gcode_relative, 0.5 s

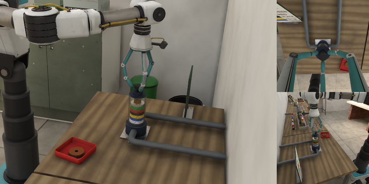R 603 -89 207, -1 0 -100, -46 -89 0, 39, tips 0 -26 200, 23 13 200, -23 13 199. Base. Camera 918 -1272 739, -23 88 -41, 96 28 5

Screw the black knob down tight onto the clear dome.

G91 G1 X-0.4 Y-0.4 Z-0.5 A0.0 B-0.2 C61.3 S39.3
